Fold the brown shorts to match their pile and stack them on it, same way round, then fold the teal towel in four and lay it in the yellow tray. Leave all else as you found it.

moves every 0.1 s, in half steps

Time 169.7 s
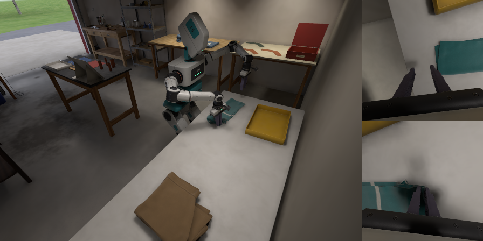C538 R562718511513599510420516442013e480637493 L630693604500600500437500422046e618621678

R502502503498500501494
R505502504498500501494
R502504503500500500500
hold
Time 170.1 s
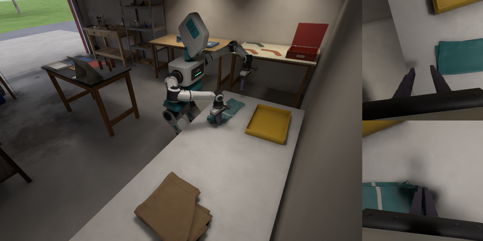C538 R562717511513599509420516442006e481637493 L630693604500600500437500422046e618621678

hold
R498498501498500504490
R498490501494500509500e522480506
R497482500488500514500
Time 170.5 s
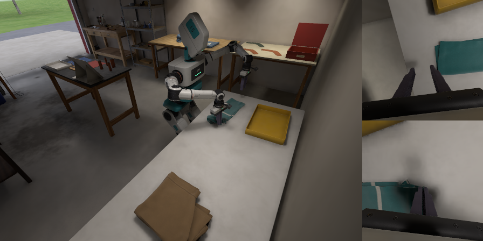C538 R562716511509599506419511442004e483635494 L630693604500600500437500422046e618621678

R499476498484500519500
R498478497483500523500
R498482497483500523500
R496486498483500523500
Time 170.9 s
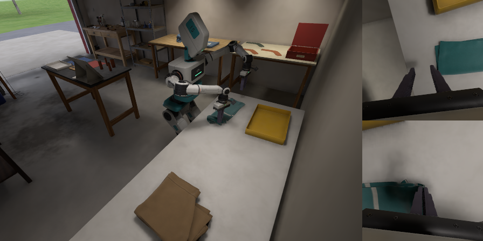C538 R562711511492600494420490441004e494630497 L630693604500600500437500422046e618621678

R497488500481500524500
R499490498481500524500
R499492498481500524500
R499494498483500520500
